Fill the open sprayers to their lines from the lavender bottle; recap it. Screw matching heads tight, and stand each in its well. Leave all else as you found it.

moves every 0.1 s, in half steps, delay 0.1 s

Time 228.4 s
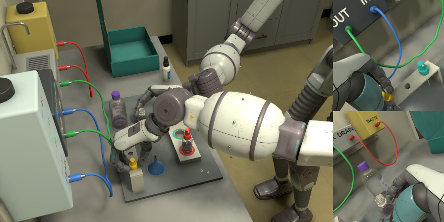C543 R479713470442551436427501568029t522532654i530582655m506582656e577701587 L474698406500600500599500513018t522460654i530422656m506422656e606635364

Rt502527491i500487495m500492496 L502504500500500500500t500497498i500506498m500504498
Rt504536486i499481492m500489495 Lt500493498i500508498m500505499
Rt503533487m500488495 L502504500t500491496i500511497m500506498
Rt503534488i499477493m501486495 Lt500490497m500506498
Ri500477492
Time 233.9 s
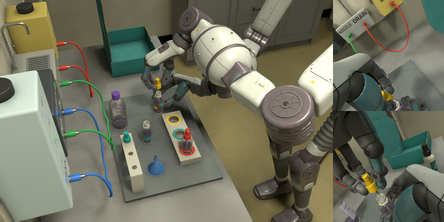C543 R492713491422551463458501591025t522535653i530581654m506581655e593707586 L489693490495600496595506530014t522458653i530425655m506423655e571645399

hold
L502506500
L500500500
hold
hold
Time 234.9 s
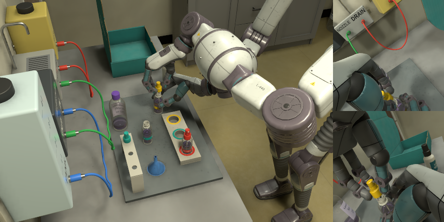C543 R492713491422551463458501591025t522535653i530581654m506581655e593707586 L489695490495600496595506530014t522458653i530425655m506423655e572647399

L504502503497500510500
L508504503494500515500
L508506503494500517500
L506508503494500513500
L504512501497500508500
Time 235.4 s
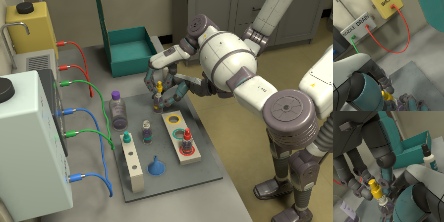C543 R492713491422551463458501591025t522535653i530581654m506581655e593707586 L490696490485598491594517530014t522458653i530425655m506423655e573648399

L500508500497500504500
L496506497
L494504499500500498500
L496504499503500496500
L496504499503500490500e494492499
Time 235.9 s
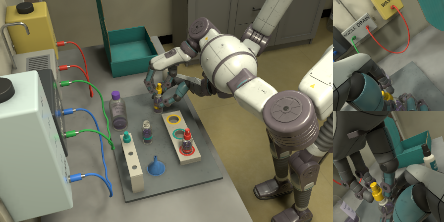C543 R492713491422551463458501591025t522535653i530581654m506581655e593707586 L490698490483598490594519529014t522458653i530425655m506423655e574650399

L496504497504500486500
L494506497504500484500t501492498
L496510499504500486500
L498510500503500490500
L500508500503500494500
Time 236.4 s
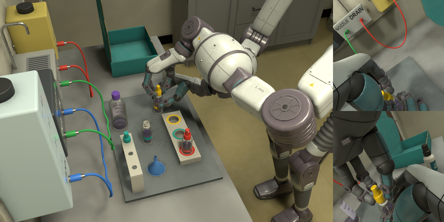C543 R492713491422551463458501591025t522535653i530581654m506581655e593707586 L489700490494600493595508530014t522458653i530425655m506423655e573648400

hold
Lt501492498m500504499
Lt501491498i499505499
L500506500t501490498
hold
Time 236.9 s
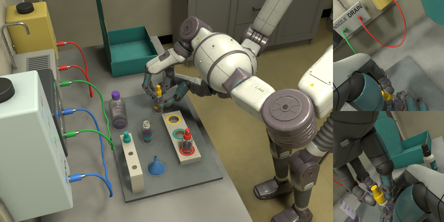C543 R492713491422551463458501591025t522535653i530581654m506581655e593707586 L489700490495600494595506530013t522458653i530425655m505423655e573649400

L500506500500502500500t501490497i500506498
R500500502500490500500 L500506498501536496500
R497500504500476500500 L501506496503580490500e528452429
R497500504500470500500 L499502492505602491500
R497500504500472500500 L501502492507600493500
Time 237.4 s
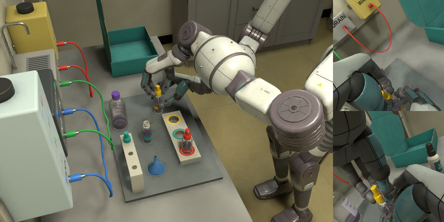C543 R492713491427551456449501586025t522535653i529582654m506581655e592706590 L489700490498600496600502496012t523457653i530425655m505424655e575645394

R497500504500474500500e483476564 L501502496507590495500e515438452
R497500504500476502500 L498502498505580497500
R495500503500478502500 L498502498505572497500t499491498e486432482
R498500502500480500500 L501504496502568498500
R498500502500480500500 L501502496502568498500
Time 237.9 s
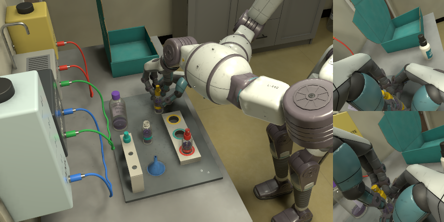C543 R492713492437551441432501573025t523536653i529582654m506581655e589700605 L489699489500600499573499432012t524457653i530425655m505424654e577629383

R498500502500480500500 L498504498502566498500
R496500501500480500500 L498504500502566498500
R496500501500478500500 L498502500502568500500
R496500501500476500500e477466547 L500502502502576500500t498491497m501503499e480548546
R496500501500474500500 L500504500500586500500
